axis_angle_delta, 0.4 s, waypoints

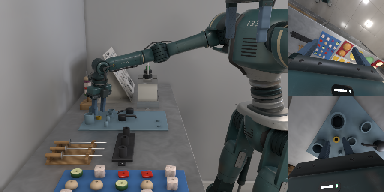R 623 -319 920, 7 -11 -99, -82 -57 1, 38. L 351 348 1294, 0 0 -100, 0 100 0, 110. Base. Camera 763 942 1341, -26 -93 -27, -96 27 0

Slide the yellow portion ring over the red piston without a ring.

right position: 0.0 0.0 -2.6; rotation: 0.00 0.00 1.00 0.5; gripper: 3.4
left position: 0.0 0.0 0.0
base: 0.0 0.0 0.0
